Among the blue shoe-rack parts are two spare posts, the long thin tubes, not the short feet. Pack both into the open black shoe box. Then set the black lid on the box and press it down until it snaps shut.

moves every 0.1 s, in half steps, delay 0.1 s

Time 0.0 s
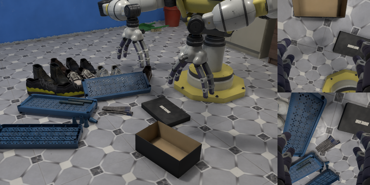C527 R487667706500600500571500430202t529383735i529616735m471616735r471384735e431597809 L570661591500600500429500570202t529617735i529383735m471383735r471617735e680539574

hold
R500508500e501520498 L500510500e507538488
R502524501501500498500e503558495 L501528503501500498500e517604470
R503546502e504594490 L503552502e518662460
R502560501e503610488 L502562501e517688459
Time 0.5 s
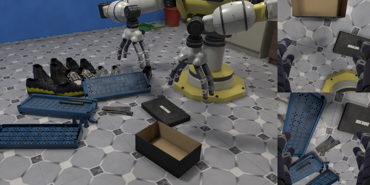C527 R487673707501600501572500430202t529383735i529616735m471616735r471384735e432607809 L570668591501600501429500570202t529617735i529383735m471383735r471617735e683557569

R500558500502500501500e503608488 L501560498e513686468
R500552500e504596486 L499552497e507672478
R500542500e503584488 L499542497e500656486
R498530499499500502500e501574484 L498526499e494642491
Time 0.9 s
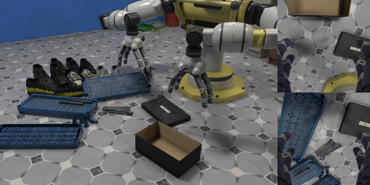C527 R487682707501600501571500430202t529383735i529616735m471616735r471384735e432627807 L570677591500600501429500570202t529617735i529383735m471383735r471617735e685592564

Re499564483 L498510499498500499500e489630495
R498504499501500503500 L499502497e490588501
Le491534504
hold
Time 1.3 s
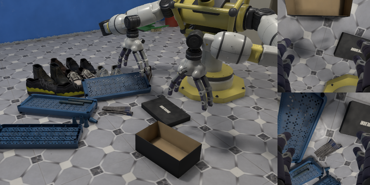C527 R487683706500600500571500430202t529383735i529616735m471616735r471384735e432634805 L570677590499600500429500570202t529617735i529383735m471383735r471617735e684610563

hold
R500506500t500501500i500499500m500499500r500501500 L502510501
R490502496497498501500t500505500i500495500m500495500r500505500 L503498499499504502500
R477506492497496501500e495480518 L509498501499508502500
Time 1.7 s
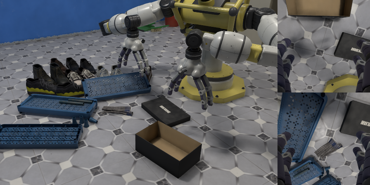C527 R486684706500600500572500430202t529385735i529614735m471614735r471386735e432634805 L570678591500600500429500571202t529617735i529383735m471383735r471617735e684611563

R453516484496494502500t500501500i500499500m500499500r500501500e491466530 L519504500500516500500
R431518475492490505500t500506502i500490503m500490503r500510503e494468536 L527502498500524500500
R412524468490486505500t500501500i500499500m500499500r500501500 L534500495500532500500
R399528465487486506500t500506502i500489503m500489503r500511503 L538502496501536498500
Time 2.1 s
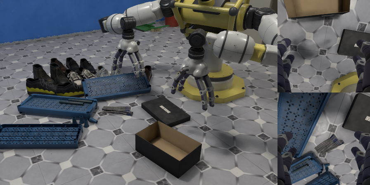C527 R473688701498600496577499436190t529391736i529607736m471607736r471393736e431629811 L575678590499600499442500581202t529617735i529383735m471383735r471617735e689610563

R395528464487486506500t500497499i500504499m500504499r500496499 L540500497501538498500
R390530464486484508500t500505501i500492502m500492502r500508502 L543500496501540498500
R390530464485484509500t500497498i500506497m500506497r500494497 L543500496501538498500
R393530463485486509500i500505498m500505498r500495498 L541500495501536498500
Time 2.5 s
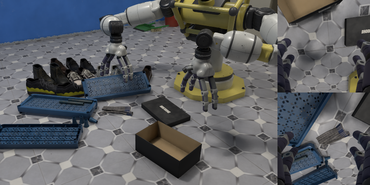C527 R452694693497599488584496446185t529393736i529604737m471604737r471396737e432628817 L583678589499600500468500595202t529617735i529383735m471383735r471617735e698610563

R391530462485486509500 L543500496501538498500e540490500
R393528463485486509500t500499500 L543500496501536498500e539488501
R390528464484486511500 L542500498501536498500
R389530463484486511500 L540500497501538498500
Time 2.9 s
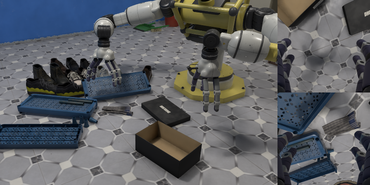C527 R427700684495597478591495458196t529389735i529610735m471610735r471390735e432628820 L593678589499600500499500600202t529617735i529383735m471383735r471617735e707609563

R393532463485486512500 L540502497501538498500
R393530463486486510500 L541502495501536498500
R390528461485486512500 L543500496501536498500
R389530463484486511500 L543500496500538500500
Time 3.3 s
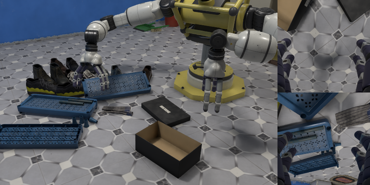C527 R407706677494595470595496468196t529389735i529610735m471610735r471390735e433631817 L601678588500600500523500597202t529617735i529383735m471383735r471617735e716608564

R391532462485486509500 L541500495498538499500e541490507
R393530463486488510500 L541500495499538497500e539488506
R402526464486490510500 L541500495501536498500
R414524471488492511500 L543502496501536498500
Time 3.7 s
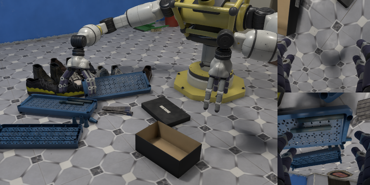C527 R386712669496592462598496480196t529389735i529610735m471610735r471390735e433634811 L609678587500600500550501587202t529617735i529383735m471383735r471617735e725607566

R440516479491494511500 L542500498501536498500
R463508488495498508500 L542498498501538498500
R484504492 L543500496501538498500
L541500495501536498500
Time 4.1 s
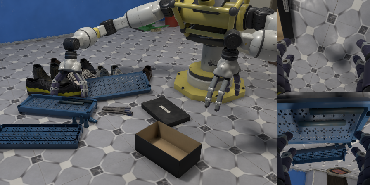C527 R377714665494590458599499483196t529389735i529610735m471610735r471390735e433636807 L619678586500600500575501567202t529617735i529383735m471383735r471617735e734606568

L535500496501532498500
R501502503 L530500498501526498500
L522500500499518497500e518490505
L513500499498510499500
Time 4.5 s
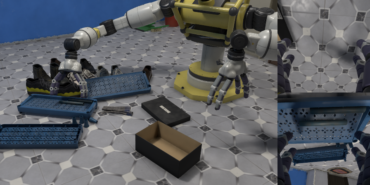C527 R377714666493590458598500482196t529389735i529610735m471610735r471390735e433636808 L624678586500600500585500553202t529617735i529383735m471383735r471617735e741605571

L506500499500504500500
hold
L500500500501500498500
hold
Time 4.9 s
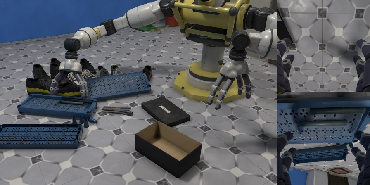C527 R377714666493590458598500482196t529389735i529610735m471610735r471390735e433636808 L625678586500600500586500551202t529617735i529383735m471383735r471617735e742604571

hold
R500508500
R498518499
R498536499500498500500
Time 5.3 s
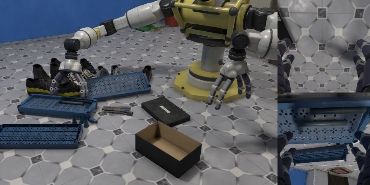C527 R377717665493590458598500483196t529389735i529610735m471610735r471390735e433637808 L625678586500600500586500551202t529617735i529383735m471383735r471617735e741604571

R498546499
R500544500
R499538502499500502500
R500532500
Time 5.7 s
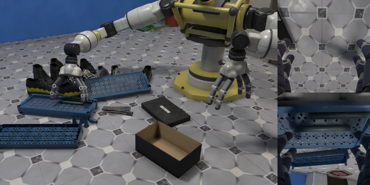C527 R376725665493590457599500484196t529389735i529610735m471610735r471390735e435640806 L625678586500600500586500551202t529617735i529383735m471383735r471617735e741604571

R500526500
R502522501
R502518501
hold
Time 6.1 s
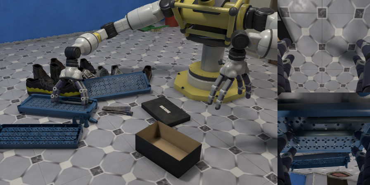C527 R377729665493590457599500484196t529389735i529610735m471610735r471390735e435642806 L625678586500600500586500551202t529617735i529383735m471383735r471617735e741604571

R500504500
hold
Rt500507500i500495500m500495500r500505500
Rt500513500i500489500m500489500r500511500
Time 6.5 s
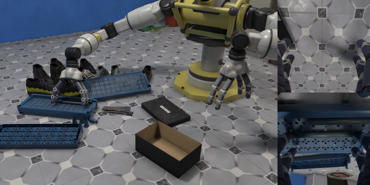C527 R377730665493590457599500484192t529391735i529609735m471609735r471391735e436642806 L625678586500600500586500551202t529617735i529383735m471383735r471617735e741604571

Rt500512500i500489500m500489500r500511500
Rt500507500i500489500m500490500r500510500
Rt500494500i500499500m500501500r500499500
Rt500499501i500493502m500496501r500504501
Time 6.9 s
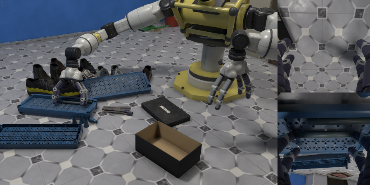C527 R377730665493590457599500484176t529399735i529600734m471597735r471403735e435642806 L625678586500600500586500551202t529617735i529383735m471383735r471617735e741604571

Rt500505502i500488503m500490502r500510502
Rt500513502i500481503m500483502r500517502
Rt500513501i500481502m500485501r500514501
Rt500513501i500480502m500490500r500510500
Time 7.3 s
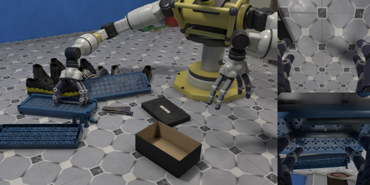C527 R377730665493590457599500484173t529399735i529598735m471583737r471417737e435642806 L625678586500600500586500551202t529617735i529383735m471383735r471617735e741604571

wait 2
Rt500511502i500483502m500501500r500499500
R498498499t500507501i500489501m500507499r500493499
R498490496t500506501i500491501m500510499r500490499
R498476492t500505501i500493501m500510499r500490499
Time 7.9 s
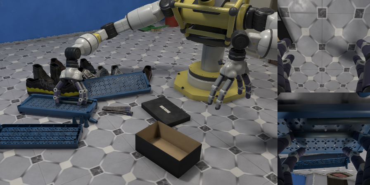C527 R377729665493590457599500484173t529399734i529598734m471582736r471418736e435642806 L625678586500600500586500551202t529617735i529383735m471383735r471617735e741604571

R501454484t500504501i500494501m500507499r500493499
R504436479i500495501m500505499r500495499
R512422474500500500500t500505501i500493501m500501500r500499500e489472488
R522414469500502500500t500509502i500489502m500495501r500505501e487470487
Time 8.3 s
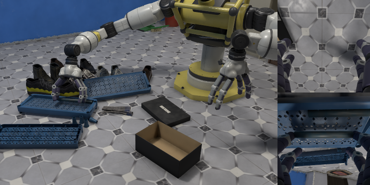C527 R378717661492590457599500483174t529398734i529598734m471591735r471409735e434639804 L625678586501600500586500551202t529617735i529383735m471383735r471617735e741604571

R541416462500504500500t500513502i500483502m500489501r500511501e489476484
R563428452501506498500t500514502i500481502m500488501r500512501e493486477
R581448443501508498500e499496468
R592466437501508498500t500512502m500497501r500503501e501506461
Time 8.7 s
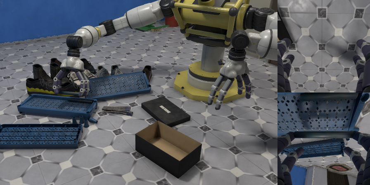C527 R389702652490590457598501478172t529399735i529597734m471579737r471420737e432635800 L625678586501600500586499551202t529617735i529383735m471383735r471617735e741604571

R597486433501508498500t500509501i500486502m500504500r500496500e504514453
R601494431499510497500t500507501i500490502m500508499r500492499e505520447
R600498431498510499500t500506501i500492502m500509499r500491499e510520443
R598498432498508499500t500505501i500494501m500508499r500492499e514522438
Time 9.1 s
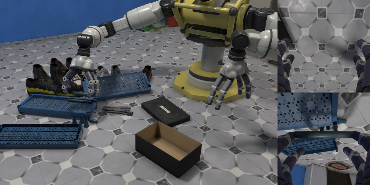C527 R406700641487590458596500471173t529398734i529598734m471584736r471416736e433639790 L625678586501600500586499551202t529617735i529383735m471383735r471617735e741604571

R598502432501508498500t500504501i500495501m500506499r500494499e515522431
R596506435501508498500m500505499r500495499e516522427
R601504431500508500500t500506501i500492501m500501500r500500499e519522425
R596500431500508500500t500509502i500487502m500494501r500506501
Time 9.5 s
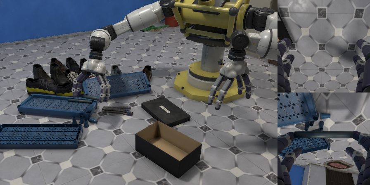C527 R426701627484590459593500464174t529398734i529598734m471591735r471408735e437643775 L625678586501600500586499551202t529617735i529383735m471383735r471617735e741604571

R595502432498508499500t500513503i500481503m500487502r500513502
R599504433499508497500t500513502i500481503m500488501
R599502433500510500500i500481503
R597498433500510500500
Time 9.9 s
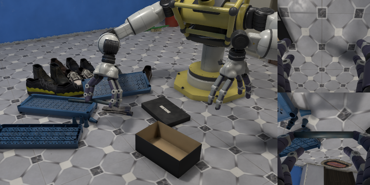C527 R446701613482590460591500458172t529399735i529597734m471580737r471420737e443648758 L625678586501600500586499551202t529617735i529383735m471383735r471617735e741604571

R597502433500510500500t500510502i500485503m500503500r500498500
R596502435500508500500t500507501i500488502m500507499r500493499
R597504433499508502500t500506501i500491502m500509499r500491499e548506412
R597502433499510502500t500505501i500493501m500509499r500491499e553504413
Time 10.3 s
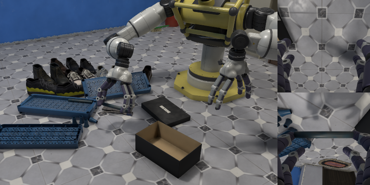C527 R468701598478590462587500450174t529398734i529598734m471584736r471415736e453650740 L625678586501600500586499551202t529617735i529383735m471383735r471617735e741604571

R597500433498510499500t500504501i500494501m500507499r500493499e558504412
R596500435498510499500i500495501m500505499r500495499e562504414
R599502433498510499500t500506501i500493501m500501500r500499500e569502414
R598502434499508502500t500509502i500488502m500495501r500506501e572498416
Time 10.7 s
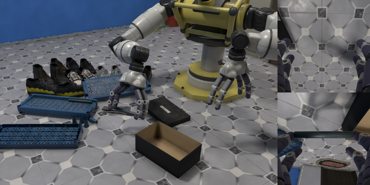C527 R488702584476590465582500443174t529398734i529598734m471591735r471409735e466651721 L625678586501600500586499551202t529617735i529383735m471383735r471617735e741604571

R597500433499508502500t500513502i500482502m500488501r500512501e576494418
R597500433497510501500t500513502i500480502m500488501r500512501e580492418
R599504433497510501500
R597502433497508501500t500512502i500483503m500499501r500501501
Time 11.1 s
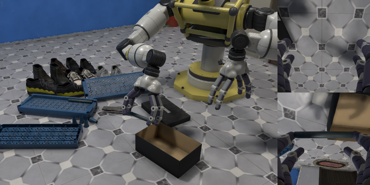C527 R505702572473590467578500438172t529399734i529597734m471580736r471420737e483649704 L625678586501600500586499551202t529617735i529383735m471383735r471617735e741604571

R597500433497508501500t500509502i500488502m500505500r500495500
R593500436497510501500t500507501i500491502m500508499r500492499
R586500443497510501500t500506501i500493502m500509499r500491499
R574502450496508502500t500505501i500494501m500508499r500492499
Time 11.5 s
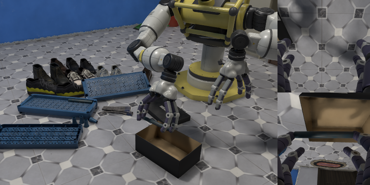C527 R524702558471591469573501432174t529399734i529598734m471585736r471415736e504644689 L625678586501600500586499551202t529617735i529383735m471383735r471617735e741604571

R551500464496504502500t500503501i500494501m500506499r500494499
R531500477t500504501i500492501m500502500r500498499
R511500490496500500500t500508501i500488502m500495501r500505500
Rt500513502i500483502m500489501r500511501
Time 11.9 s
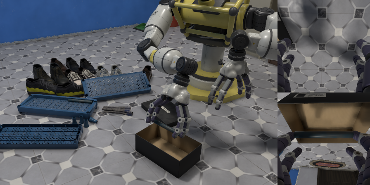C527 R534702552468590470571501429174t529399734i529598734m471590736r471410735e514641684 L625678586501600500586499551202t529617735i529383735m471383735r471617735e741604571

Rt500514502i500481502m500488501r500512501
R498500499
Rt500511502i500483503m500499501r500501501
R501508498t500508502i500488502m500505500r500495500
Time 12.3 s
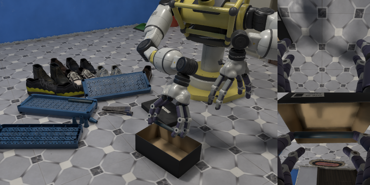C527 R534702552469590469571500429172t529399734i529597734m471579737r471421736e513642685 L625678586500600500586500551202t529617735i529383735m471383735r471617735e741604571

R501522498t500507501i500491502m500508499r500492499
R502544497501500498500t500506501i500493502m500509499r500491499e503510502
R502560497t500505501i500494501m500507499r500492499e507516504
R500580496t500503501i500494501m500506499r500494499
